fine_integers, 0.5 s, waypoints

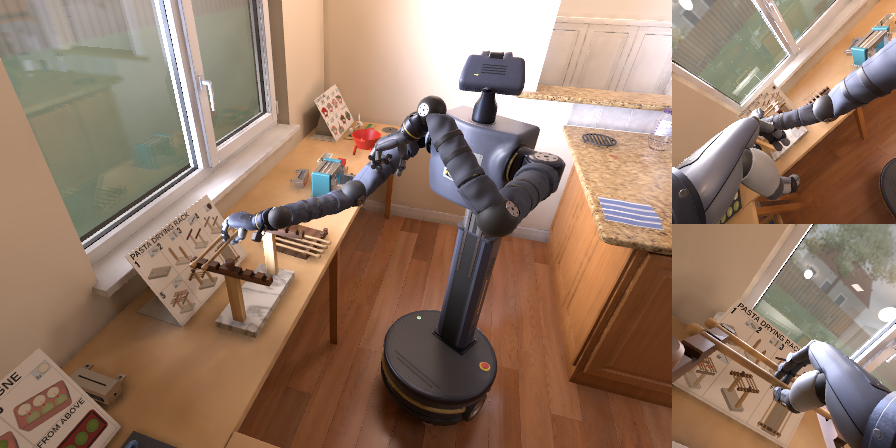R 761 -425 256, 26 -42 -87, 45 -74 50, 8, tips 14 35 124, 23 57 126, 7 57 125, -10 42 56, -22 42 51. L 393 -71 533, 0 0 -100, -36 93 0, 45, tips 15 -17 124, 24 -77 125, 6 -77 125, -10 -40 66, -21 -39 59. Base. Camera 1200 636 1059, -54 -63 -56, -76 65 0
76117,-42528,25625,25378,7092,1891,787,1431,3457,12447,2325,5743,12554,661,5743,12513,-996,4204,5609,-2197,4217,5063,39285,-7074,53314,-5798,30843,2,4540,1475,-1651,12442,2367,-7667,12534,614,-7714,12524,-971,-4001,6574,-2110,-3881,5932,0,0,0

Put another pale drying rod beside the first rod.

76185,-42507,25333,25432,7035,2147,0,1429,3629,12393,2327,5600,12506,662,5610,12466,-1042,4150,5681,-2146,4176,5084,39300,-7075,53309,-5798,30842,2,4552,1491,-1595,12442,2371,-7741,12611,618,-7720,12520,-974,-4005,6590,-2080,-3884,5932,-2,-1,0
